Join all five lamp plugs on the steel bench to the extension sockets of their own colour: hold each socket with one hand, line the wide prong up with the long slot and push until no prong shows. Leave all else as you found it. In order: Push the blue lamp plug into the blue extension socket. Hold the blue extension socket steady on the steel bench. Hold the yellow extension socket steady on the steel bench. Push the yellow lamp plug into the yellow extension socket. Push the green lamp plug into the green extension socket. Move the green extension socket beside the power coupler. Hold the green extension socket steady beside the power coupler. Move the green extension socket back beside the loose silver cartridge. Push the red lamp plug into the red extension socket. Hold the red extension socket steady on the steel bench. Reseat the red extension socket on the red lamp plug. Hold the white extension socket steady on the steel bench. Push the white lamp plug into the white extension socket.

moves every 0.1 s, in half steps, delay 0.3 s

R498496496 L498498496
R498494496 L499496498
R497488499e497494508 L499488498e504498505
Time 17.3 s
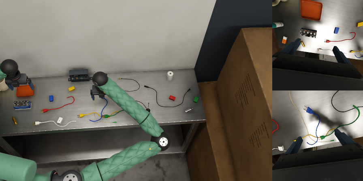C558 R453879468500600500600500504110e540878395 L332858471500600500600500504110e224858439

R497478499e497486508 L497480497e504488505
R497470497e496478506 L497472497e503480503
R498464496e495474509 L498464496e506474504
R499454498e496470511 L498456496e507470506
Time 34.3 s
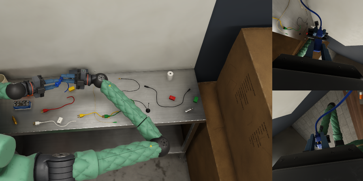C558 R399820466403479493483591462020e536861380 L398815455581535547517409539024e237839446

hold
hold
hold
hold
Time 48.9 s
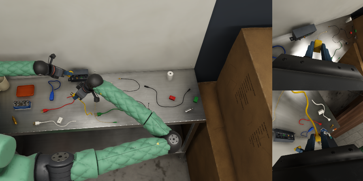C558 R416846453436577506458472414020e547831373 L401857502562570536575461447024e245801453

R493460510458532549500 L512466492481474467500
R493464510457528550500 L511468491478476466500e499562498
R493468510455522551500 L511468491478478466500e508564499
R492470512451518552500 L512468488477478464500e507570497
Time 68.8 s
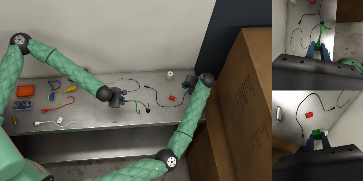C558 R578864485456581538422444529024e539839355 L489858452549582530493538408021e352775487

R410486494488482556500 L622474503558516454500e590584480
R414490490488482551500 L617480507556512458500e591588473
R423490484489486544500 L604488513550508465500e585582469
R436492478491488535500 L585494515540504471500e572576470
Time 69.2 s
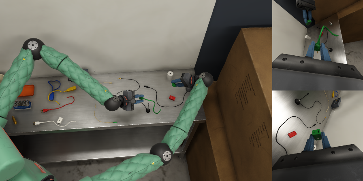C558 R558859485419554524453416527024e531844366 L521849453581538545500577437020e373787482

R455488472495490522500e489510509 L562500521526502480500e555560476
R465488470498494514500e499506498 L543506527517500488500e539548480
R483486472e502500499 L519506527508500494500e521534488
R491490480499500503500e501490506 L503506521
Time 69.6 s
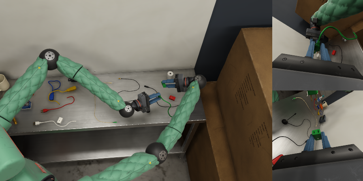C558 R543857481405529512476408530024e529853365 L543847456588502547517592465020e387799476

R497494488 L495504513
hold
hold
R497496499
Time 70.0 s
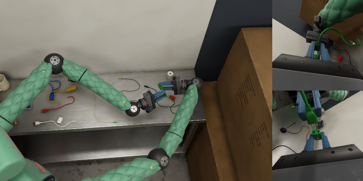C558 R541856477404525510480407530024e531855360 L547848461588496547521593470020e389802476

hold
hold
L497494497
hold
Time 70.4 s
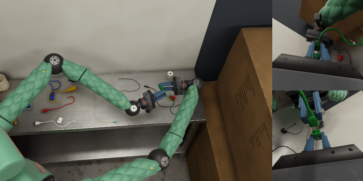C558 R541856476404524510480407530024e531855359 L547849461588496547520593470020e388802476

hold
hold
hold
hold
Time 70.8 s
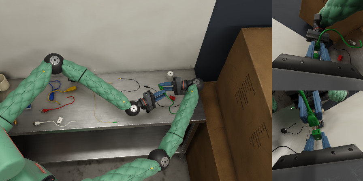C558 R541856476404524510480407530024e531855359 L547849461588496547520593470020e388802476

hold
hold
hold
hold
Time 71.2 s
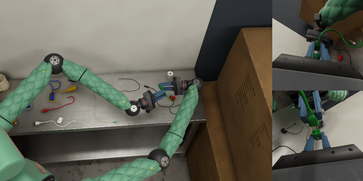C558 R541856476404524510480407530024e531855359 L547849461588496547520593470020e388802476

L495500504497500499500
L495502509495500498500
L493502510
L493500510
L492500508
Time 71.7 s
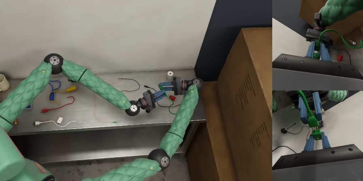C558 R541856476404524510480407530024e531855359 L547849462588496547521592468020e388803476

L492500508
L494502511
L493502514
L493502514
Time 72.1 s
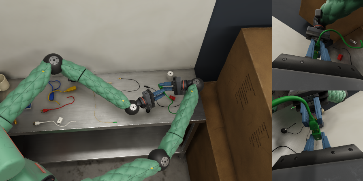C558 R541856476404524510480407530024e531855359 L546850464588496547521592468020e387804477

hold
hold
hold
hold
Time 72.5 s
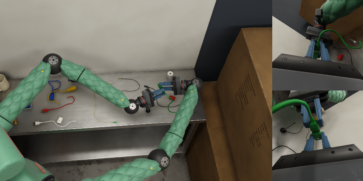C558 R540856477404525511480407530024e531855359 L546851465589496546521592467020e386805478

hold
hold
L496498502
L499494492e519506489
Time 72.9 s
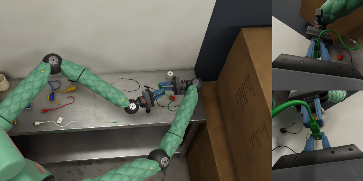C558 R540856477404525511480407530024e531855359 L546851465589496546521592467020e386805478

L502492486e522500486
L503490481e521506488
L501492487
hold
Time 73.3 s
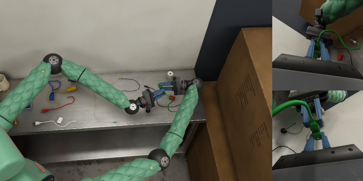C558 R541855476404524510480407530024e531855359 L547850464588496547521592468020e387803477

hold
L497496499
hold
hold
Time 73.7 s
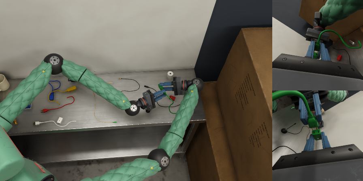C558 R541856476404524510480407530024e531854359 L547849462588496547521592468020e388803476

hold
hold
hold
hold
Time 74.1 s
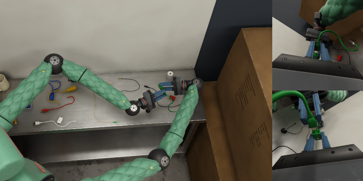C558 R541856476404524510480407530024e531854359 L547849462588496547521592468020e388803476

hold
hold
hold
hold
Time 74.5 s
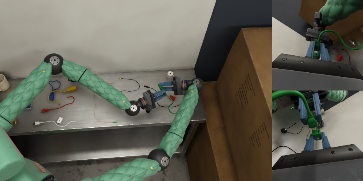C558 R541856476404524510480407530024e531854359 L547849462588496547521592468020e388803476

hold
hold
hold
R501522488
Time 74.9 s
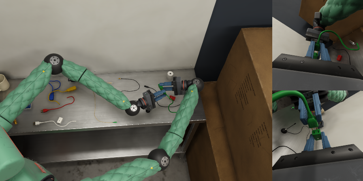C558 R541856476404524510480407530024e531854359 L547849462588496547521592468020e388803476

R508548479
R513564475
R513562475
R508550479
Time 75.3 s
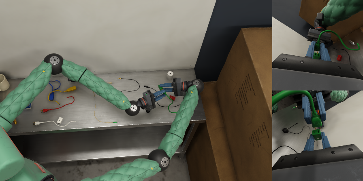C558 R542861474404524510480407530024e531856358 L547849462588496547521592468020e388803476

R502528486
R499508494
R497500497
hold
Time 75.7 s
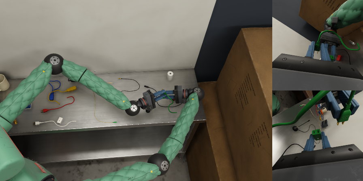C558 R545872470403524510480407530024e531860355 L547850462588496547521592468020e388803476

hold
R497494499 L483470497501500506500
R496488500499500498500 L464448494503500516500e481442506
R488470503494504487500 L432456489507500534500e472392501
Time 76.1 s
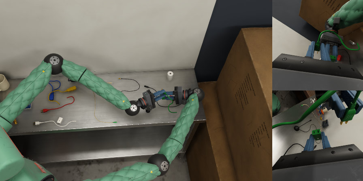C558 R545873470404524510480407530024e531860355 L547849462588496547521592468020e388803476

R484456507487508475500 L399478479508500553500
R479462512478514461500 L381502479510502568500e448378497
R477480517470520448500 L374520477511506574500e443416504
R477498521469526441500 L378534478508512573500e455418492
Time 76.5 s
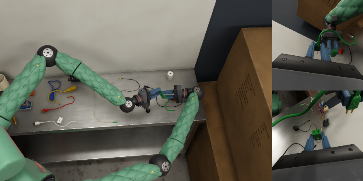C558 R543868471406534511472411536024e534858352 L534842460587516548498596472020e379780478

R476508524471530439500 L380542481507516574500e471392469
R477514521473532440500 L386544481505518570500e485384452
R476516520477536438500 L387544478501522567500e495394445
R474520520480538436500 L389544477497524563500e496422456
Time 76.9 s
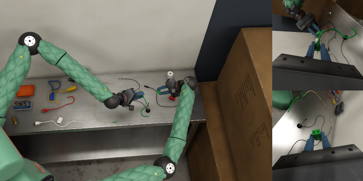C558 R538867476432572514449439561024e540848347 L507849455571555544447583482020e367757475

R472524521483538437500 L394542479496526559500e486474489
R469532525488540439500 L396546483495528557500e486504508
R470538526493542440500 L397548485489528555500
R473542523495540441500e475502553 L405546483488528551500
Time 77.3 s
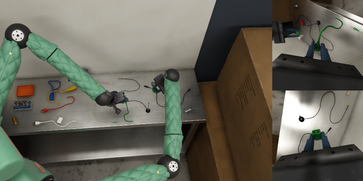C558 R533873480477596514450476583024e542839348 L483859450545583533413549495020e361739467

R474550520499536444500 L415542481487528545500
R475552518502530451500 L429534483488524536500
R477552517503524462500 L444526488491518528500
R482556513502516475500 L465516491495512518500
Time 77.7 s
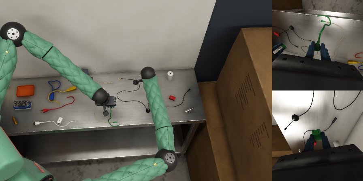C558 R528883486525596510472497596024e538838356 L463869447516597520402514513020e358740470

R483558510502508486500 L480508494496506511500
R487552506
R490544502
R496530500500500500500
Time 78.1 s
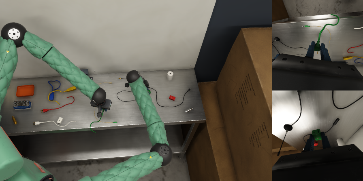C558 R524896489546589507484500599024e533843363 L455873445503599513403500523020e357744472

R497518499500500500515
R497508499
hold
hold
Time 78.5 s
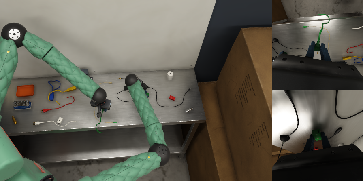C558 R523904490546588508484500599024e532846363 L455873445503599513403500523020e356744473

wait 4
L497498499
Le509512505
hold
L497498499
hold
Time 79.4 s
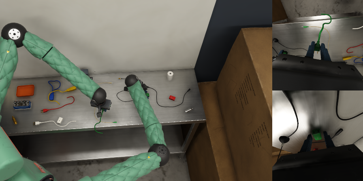C558 R523904490546588508484500599039e532847363 L455873445503599513403500522020e357744472

R496496500499500503500
R496490500497500517500
R496484500494500536500
R497486497491502554500
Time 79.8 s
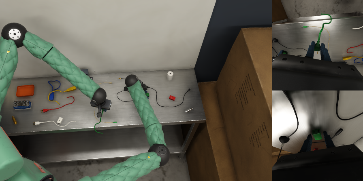C558 R523904490545589507484500599039e531847363 L455874445503599513403500522020e357744472

R495490498490502566500
R495494498491500572500
R493496499489500573500
R494496501490500570500
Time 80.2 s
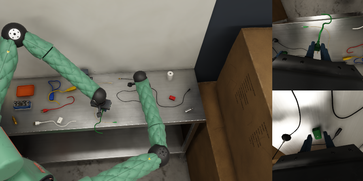C558 R523902490516599502485501599039e532848363 L455874445503599513403500522020e357744472

R491498500491500568500
R492498497492500561500
R493498499493500549500
R495500498493500538500
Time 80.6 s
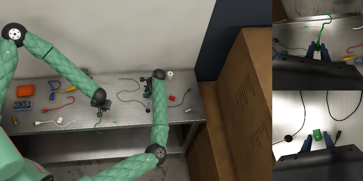C558 R522902490462592494485500599039e528853366 L455874445503599513403500522020e357744472

R494502496494500531500
R495502498496500521500
R497502497499500512461
hold
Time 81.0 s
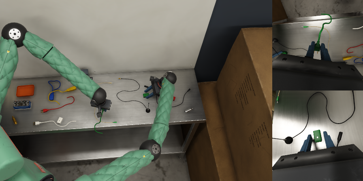C558 R522903490432573489484500599039e521857373 L455874445503599513403500522020e357743472

R497498497
hold
hold
hold
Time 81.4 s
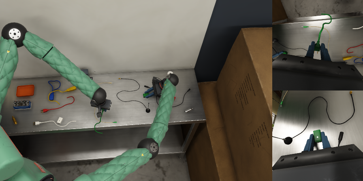C558 R521904490427567488484500599024e519858375 L455874445503599513403500522020e357743472

hold
R495468498 L496466502500502500500
R492434497 L498434505500508500500e474488501
R482402495500498500500e510456513 L497416517498522501500e459490507
R469388490e518440507 L500416529498538501500e451506518
R461386487500496500500e522438501 L502434543498554501500e452528530
